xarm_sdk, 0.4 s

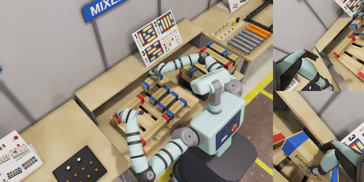R 650 -65 251, 1 0 -100, 100 3 1, 50, tips 14 9 105, 18 72 106, 3 72 106. L 396 400 495, 0 0 -100, -100 0 0, 81, tips 13 10 103, 18 -89 104, 3 -90 105. Base. Camera -234 722 1674, 50 -35 -80, -67 -74 -9
right.set_servo_cartesian([649.9, -64.9, 250.8, 179.7, -0.2, 92.0])
right.set_gripper_position(531)
right.move_thumb(13.6, 8.8, 104.9)
right.move_index(18.0, 71.6, 105.7)
right.move_middle(3.4, 71.8, 105.6)
left.set_servo_cartesian([396.3, 399.9, 495.1, 179.9, 0.0, -89.9])
left.set_gripper_position(850)
left.move_thumb(12.7, 10.3, 103.3)
left.move_index(17.8, -89.1, 104.3)
left.move_middle(3.4, -89.5, 105.2)
base.move(0.0, 0.0, 0.0)

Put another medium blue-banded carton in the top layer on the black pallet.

right.set_servo_cartesian([639.3, -151.4, 296.5, 180.4, 0.1, 91.4])
right.set_gripper_position(374)
right.move_thumb(16.9, 50.2, 91.2)
right.move_index(16.9, 43.2, 99.7)
right.move_middle(3.6, 54.7, 101.5)
left.set_servo_cartesian([396.4, 399.5, 495.1, 179.9, 0.1, -89.9])
